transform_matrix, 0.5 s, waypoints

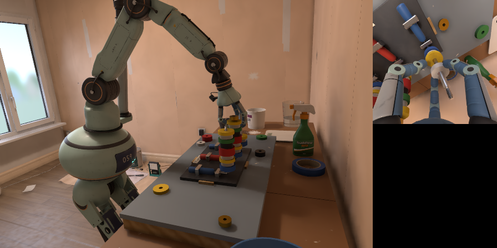R 517 112 940, 24 15 -96, 83 48 28, 39, tips 0 -27 147, 23 14 147, -25 13 147. Base. Camera 713 -817 1196, -39 88 -25, 92 38 -8
matrix: -0.506 0.830 0.237 0.517 0.863 0.483 0.149 0.112 0.009 0.279 -0.960 0.940; gripper: 0.039; thumb: 0.000 -0.027 0.147; index: 0.023 0.014 0.147; middle: -0.025 0.013 0.147
base: 0.000 0.000 0.000

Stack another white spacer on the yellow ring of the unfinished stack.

matrix: -0.499 0.773 0.391 0.517 0.867 0.445 0.226 0.109 0.001 0.452 -0.892 0.905; gripper: 0.025; thumb: 0.000 -0.028 0.147; index: 0.014 0.012 0.144; middle: -0.013 0.011 0.143
